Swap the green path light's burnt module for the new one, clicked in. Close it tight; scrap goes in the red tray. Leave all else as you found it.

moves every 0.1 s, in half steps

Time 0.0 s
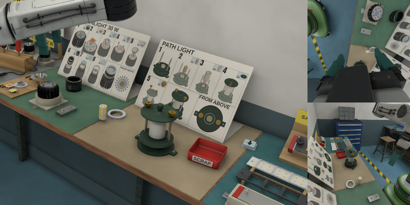C526 R424602544512599508518490598094e482545488

hold
R500494500
R500480500e500480500
R500462500e500462500
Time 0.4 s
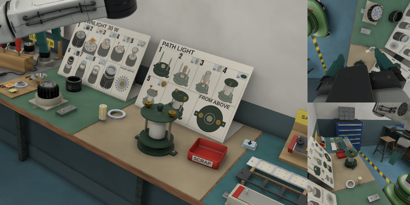C526 R424598544512599508518490598094e481543488

R500454500e500454500
R500456500e500458500
R500464500e500462500
R500478500e500476500
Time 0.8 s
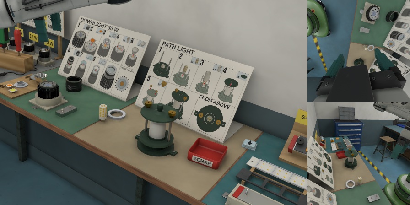C526 R424590544512599508518490598094e481534488

hold
hold
hold
hold
R511502495500500500460
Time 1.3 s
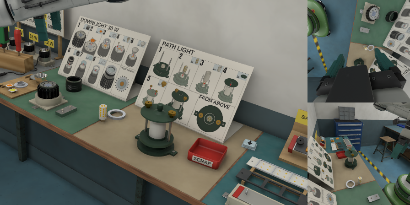C526 R424590544512599508518490598094e481533488

R525504491500498500460
R551508482500494498460
R574512475498488498460
R595518470497478496460
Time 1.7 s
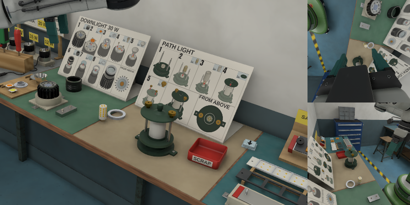C526 R435592541513599508513490599073e484536476

R605520467495470493462
R609522466495466491500
R609522466495464491500
R609524466495464491500
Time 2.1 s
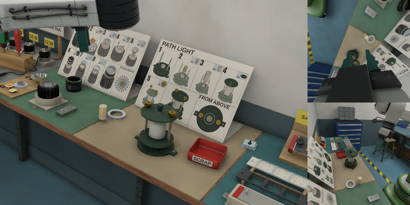C526 R458596534516598508489493599037e484543455

R609524466493464491500
R609524466493464491500
R607526466493464491500
R607528466493464491500
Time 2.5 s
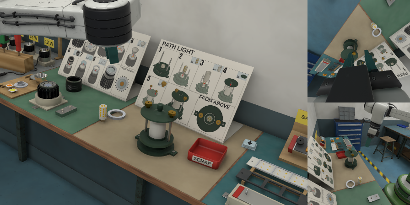C526 R481602527519598508463499593035e481548440

R607530466493464491500
R607532468493466491500
R607536468493466491500
R603538469493464491500
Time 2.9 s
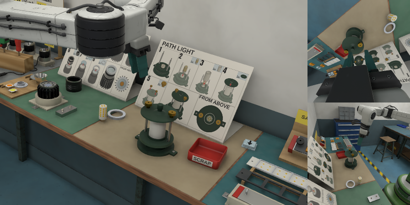C526 R504609520523597508441507581035e479552433

R601544469491466491500
R588548473493474491500
R571550479497482494500
R544542488498490498500
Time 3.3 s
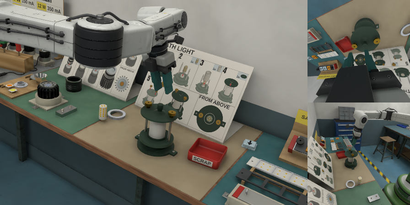C526 R523619514526596508427514567035e478558432

R519532496
R504516501
R500504500500500498500
hold
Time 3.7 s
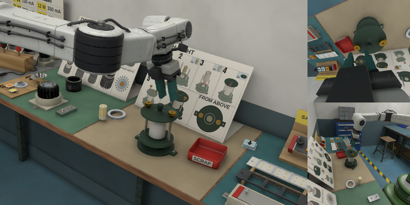C526 R525624513526596508426514566035e478560432

hold
hold
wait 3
R504504501502506502500
R508508501503514506500
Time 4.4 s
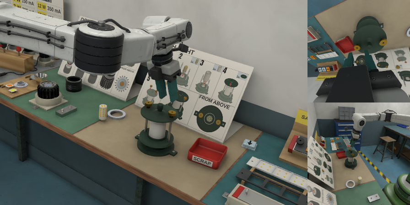C526 R526624513525596508428513568035e479560432

R508510501503522508500
R508510499503528510500
R506510499505532511500
R506510499505534511500
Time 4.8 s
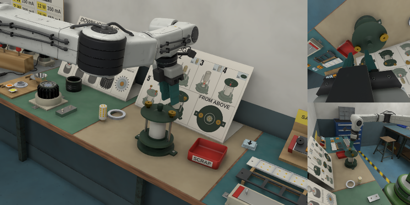C526 R528627513520598507443506582035e480563435

R506510499502532512500
R506510501502532512500
R506510501503532510500
R504510501501532510500
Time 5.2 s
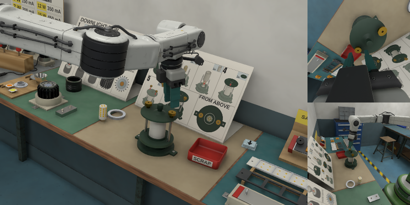C526 R529629513512599504464500593035e481565439

R504510499501532510500e504516517
R504512499499534510500
R504512499499534510500
R502512500499532510500
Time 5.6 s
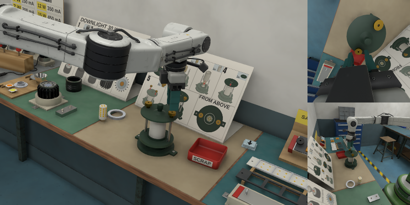C526 R530631513505600502488499599035e482567443

R502514498499532510500
R500518500499532510500
R500524500499520506500
R500528500
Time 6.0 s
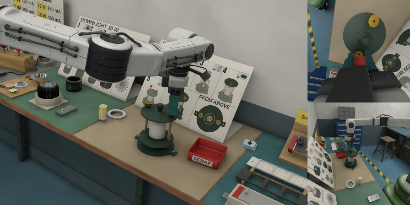C526 R530636513500600501506499600035e482570446

R500524500
R500516500
hold
hold
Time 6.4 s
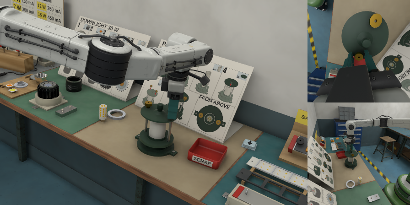C526 R530639513500600501506499600035e482572446

R500500500500500500465
hold
hold
hold
hold
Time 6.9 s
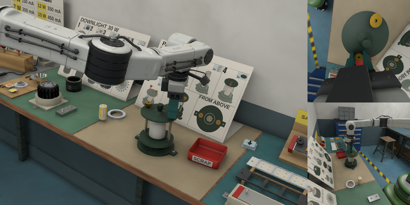C526 R530639513500600500506500600025e482572446

hold
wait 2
R500498500500454500500
R500498500500408500500
R500498500500388500500
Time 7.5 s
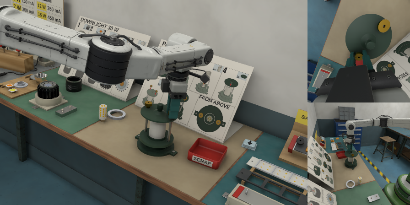C526 R530639513500600500474500596025e482571446

R500498500500386500500
R500498500500386500500
R500498500500386500500
R500498500500388500500
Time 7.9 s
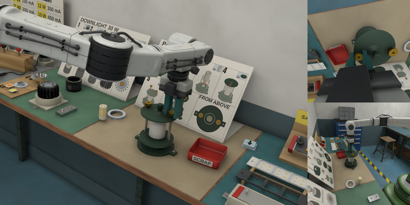C526 R530639513500600500411500545025e483570447

R500498500500388500500
R500498500500386500500
R500498500500386500500e498502498
R500498500500386500500
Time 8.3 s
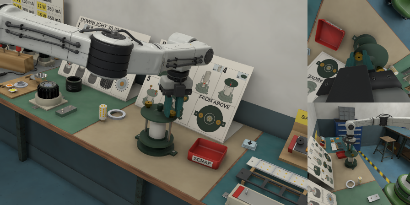C526 R530639513500600500406500465025e483569447

R500498500500386500500
R500498500500386500500
R500498500500386500500
R500498500500386500500
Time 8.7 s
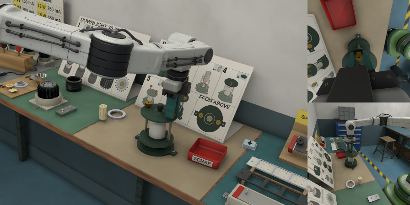C526 R530639513500600499463500407025e483568447

R500498500500386500500
R500498500500388500500
R500498500500394500510
R500498500500432500500
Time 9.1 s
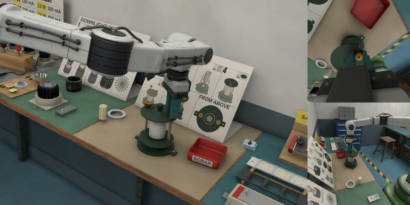C526 R530639513500600500542500409025e483567447

hold
hold
R500498500500500500500
hold
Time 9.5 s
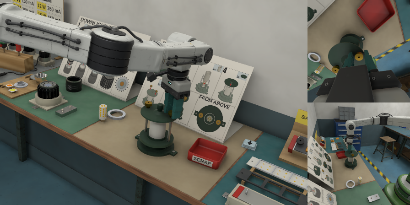C526 R530639513501600500552500415035e483567447

hold
hold
R500500500500544500500
R500500500500590500500e500510502
R498500500500610500500
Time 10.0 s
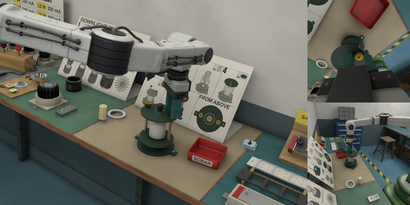C526 R530639513500600499523499403035e483567447

R498500500502610500500
R500498500500610500500
R500500500500610500500
R500500500500610500500
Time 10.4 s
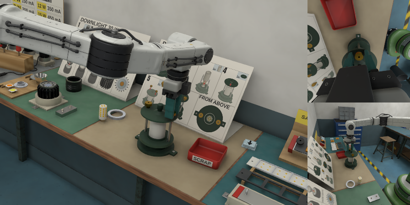C526 R530639513500600500446500416035e483568447

R500500498500610500500
R500498500500610500500
R500498500500610500500
R500500500500610500500e498512500
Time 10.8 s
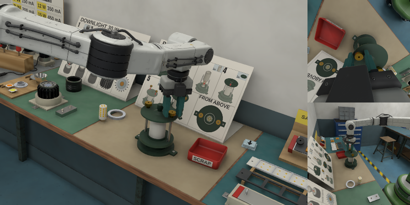C526 R530639513500600500402500481035e483568447

R500500500500610500500
R498500500500610500500
R500498500500610500500
R500500500500610500500
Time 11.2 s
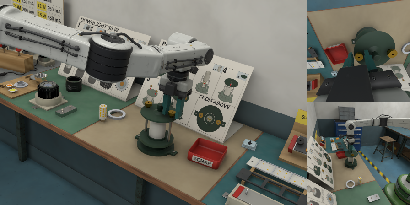C526 R530639513499600500419499558035e482570446

R500500500500610500500
R500498500500610500500
R500498500500612500500
R500500500498610500500
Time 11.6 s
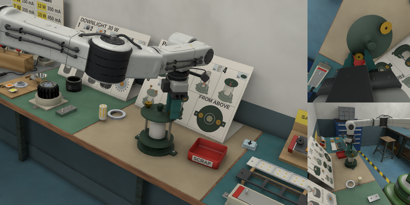C526 R530639513500600501487499599035e482571446

R498500500498610500500
R498500500500610500500e498514500
R500500500500610500500
R500500500500610500500
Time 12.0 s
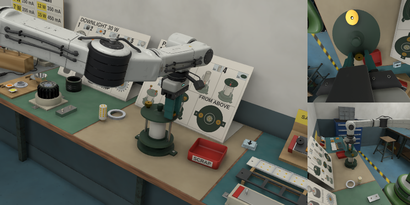C526 R530639513500600500562500578035e482573446

R500498500500610500500
R500498498500610500500
R500498500500610500500
R500500500500610500500
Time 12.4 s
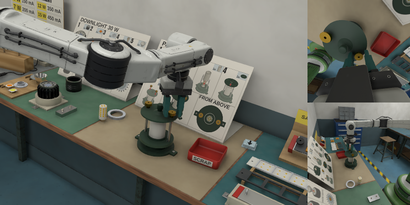C526 R530639513500600500600500509035e482574446

R500500500500604500500
R500500500500566500500
R500498500500524500500
hold
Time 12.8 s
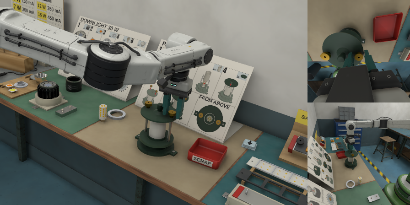C526 R530639513500600500592500460035e481575446

R500498500500500500465
hold
R498500500
hold
R500500500
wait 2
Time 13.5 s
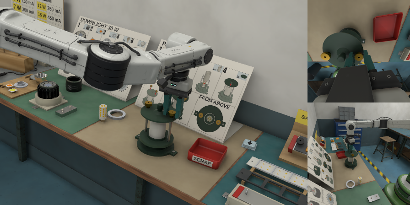C526 R530639513500600500592500460026e481575446

hold
hold
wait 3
R500498500500456500500
R500498500500410500500
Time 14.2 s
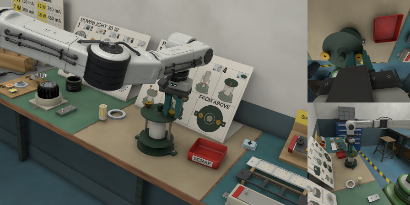C526 R530639513500600500596500471025e482575446

R500498500500390500500
R500498500500390500500
R500498500500390500500
R500498500500390500500
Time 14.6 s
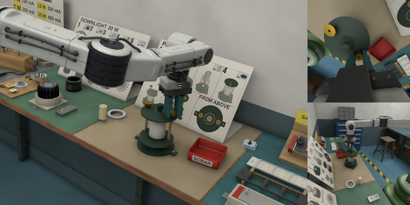C526 R530639513500600500587500549025e482573446

R500498500500390500500
R500498500500390500500
R500498500500390500500e500500500
R500498500500390500500
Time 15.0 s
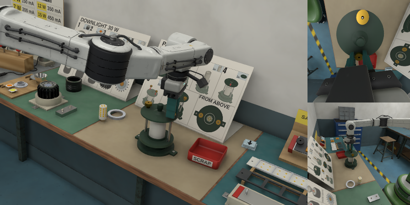C526 R530639513500600500525500597025e482572446

R500498500500388500500
R500498500500388500500
R500498500500390500500
R500498500500390500500
